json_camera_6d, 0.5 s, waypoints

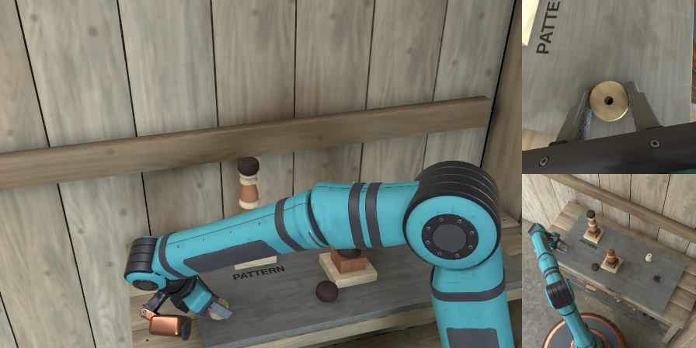R -89 285 1124, 53 53 67, 55 39 -74, 41. Camera 1602, -2 -88 -48
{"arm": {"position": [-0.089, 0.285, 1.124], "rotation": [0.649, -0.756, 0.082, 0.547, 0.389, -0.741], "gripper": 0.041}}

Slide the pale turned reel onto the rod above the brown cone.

{"arm": {"position": [-0.068, 0.243, 1.113], "rotation": [0.649, -0.756, 0.083, 0.547, 0.389, -0.741], "gripper": 0.020}}
